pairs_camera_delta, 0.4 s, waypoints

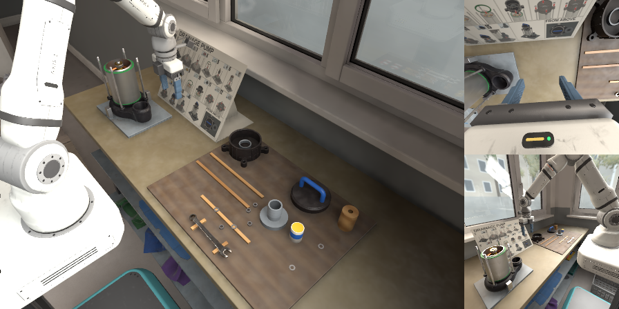R -206 -220 1125, 1 72 69, 66 52 -55, 72. Base. Camera 809, -1 -73 -68

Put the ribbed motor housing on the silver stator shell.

position x=+131 y=+75 z=-12 rotation rx=+0.0 ry=+0.4 rz=+0.3 | base forward=+0 left=+0 turn_left=+0.0
